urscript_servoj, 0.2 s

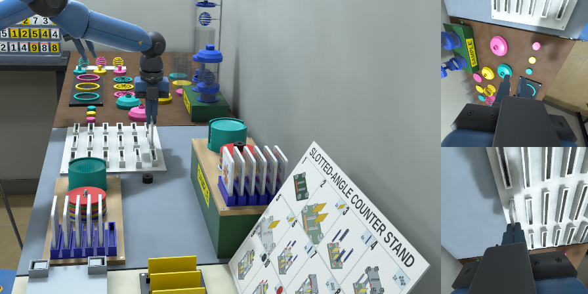R joints -26 43 28 5 -69 114, 586 49 87, 0 9 -100, -100 -1 0, 5. L joints 19 -13 126 -1 -90 -111, 407 332 212, 37 14 -92, -93 5 -36, 22. Torso joints 833. Base. Camera 463 -1539 630, 19 91 -37, 98 -19 5
servoj([-0.4506, 0.7456, 0.4967, 0.0841, -1.2031, 1.9865]) # right
rq_move(241) # right
servoj([0.3370, -0.2330, 2.2041, -0.0090, -1.5685, -1.9341]) # left
rq_move(197) # left
set_torso([0.833])
set_base([0.000, 0.000, 0.0000])

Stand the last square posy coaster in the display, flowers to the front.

servoj([-0.4505, 0.7192, 0.5710, 0.0827, -1.2505, 1.9904]) # right
rq_move(255) # right
servoj([0.3369, -0.2340, 2.2054, -0.0091, -1.5684, -1.9340]) # left
set_base([0.000, 0.000, 0.0003])
